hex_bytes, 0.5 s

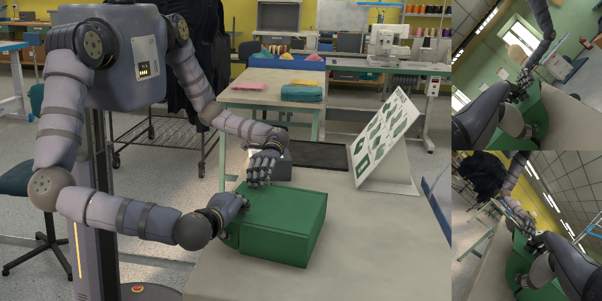R 21 522 945, 36 75 55, 18 -64 75, 55, tips 15 11 124, 21 80 126, 4 80 125, -13 75 121, -28 77 109. L 99 521 1140, -11 75 -65, 39 63 67, 61, tips 14 -9 124, 21 -85 125, 4 -85 125, -12 -86 122, -28 -88 109. Base. Camera 591, 1 34 94, 100 -2 0

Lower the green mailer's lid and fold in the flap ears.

7FF83383E7FE8077F972F8008008008008008008008008008008008008008008008028028067FD7FA7F95B880E8067FF800800800800800800800800800800800800800800800
